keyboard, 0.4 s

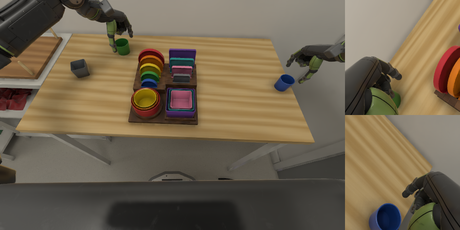R 465 416 419, -1 100 0, -18 -1 98, 47, tips 15 4 125, 15 89 125, 6 43 74, -10 40 66, -21 39 60. L -188 359 520, 1 100 0, -49 1 -87, 56, tips 15 2 125, 15 -96 126, 6 -44 75, -10 -40 66, -22 -39 60. Base. Head -1 61. Camera 508, 0 87 49, 100 0 0

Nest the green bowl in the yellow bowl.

L> a37 f28 w83 q25 x1
